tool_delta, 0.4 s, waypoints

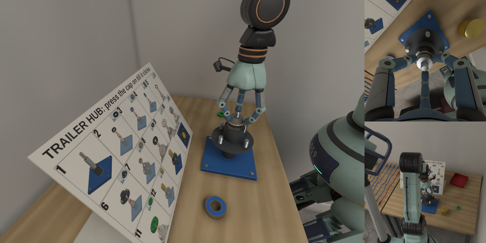R 157 255 408, 0 100 0, 98 0 20, 42, tips 0 -29 146, 25 14 147, -25 14 147. Base. Camera 418, 0 56 83, 100 -1 0

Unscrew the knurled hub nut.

R500500500500500500489t500504500i495498500m506497500 B500500500
